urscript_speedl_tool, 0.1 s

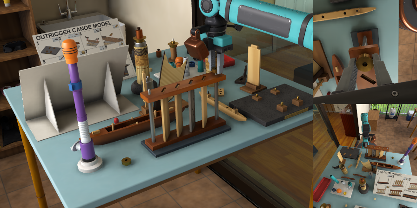R 167 498 1271, 0 100 0, 55 0 -83, 29. Camera 724, -3 44 90, 100 7 0

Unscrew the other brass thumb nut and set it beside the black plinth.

speedl(in_tool([0.000, -0.003, -0.007, 0.02, 0.00, -1.99]), a=5)
rq_move(255)
